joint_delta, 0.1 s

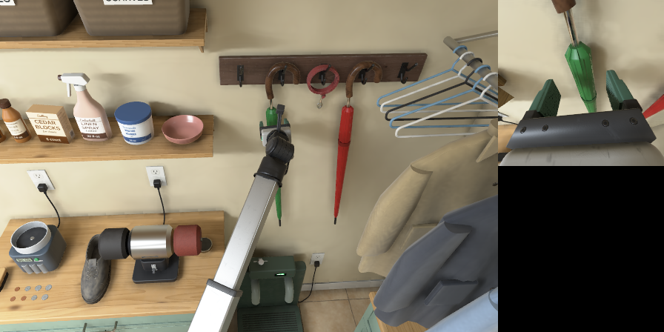R joints 28 119 305 302 36 -49 142, 1001 -484 573, 98 -3 -22, 0 -99 11, 74. Camera 31 -322 1303, 72 -6 -69, -6 -100 2

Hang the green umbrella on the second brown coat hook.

R511509483483508487497500
